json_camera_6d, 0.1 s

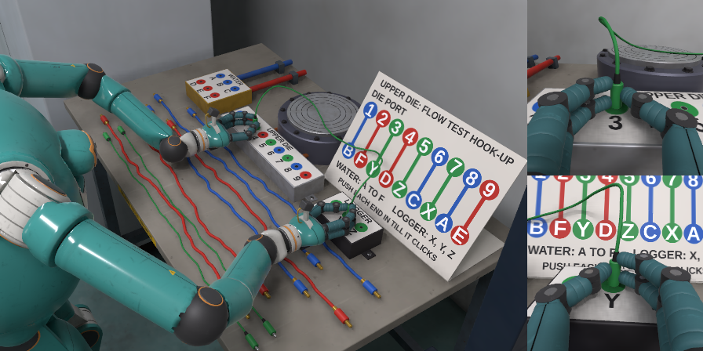R 188 78 1308, 83 -35 42, 55 46 -70, 5, tips 0 -12 144, 12 10 146, -12 10 146. L -31 -143 1580, 85 -32 43, 53 56 -64, 7, tips 0 14 144, 12 -11 146, -12 -10 146. Base. Camera 1830, 0 -77 -64
{"right": {"position": [0.188, 0.078, 1.308], "rotation": [-0.050, -0.817, -0.574, 0.548, 0.458, -0.700], "gripper": 0.005, "thumb": [0.000, -0.012, 0.144], "index": [0.012, 0.010, 0.146], "middle": [-0.012, 0.010, 0.146]}, "left": {"position": [-0.031, -0.143, 1.580], "rotation": [0.032, -0.766, -0.642, 0.532, 0.557, -0.638], "gripper": 0.007, "thumb": [0.000, 0.014, 0.144], "index": [0.012, -0.011, 0.146], "middle": [-0.012, -0.010, 0.146]}, "base": [0.000, 0.000, 0.000]}

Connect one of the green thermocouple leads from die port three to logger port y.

{"right": {"position": [0.188, 0.079, 1.309], "rotation": [-0.035, -0.823, -0.567, 0.551, 0.458, -0.698], "gripper": 0.000, "thumb": [0.000, 0.002, 0.138], "index": [0.012, 0.000, 0.141], "middle": [-0.012, -0.001, 0.141]}, "left": {"position": [-0.030, -0.138, 1.585], "rotation": [0.041, -0.771, -0.636, 0.531, 0.556, -0.639], "gripper": 0.000, "thumb": [0.000, -0.011, 0.131], "index": [0.012, 0.010, 0.136], "middle": [-0.012, 0.010, 0.136]}, "base": [0.000, 0.000, 0.000]}
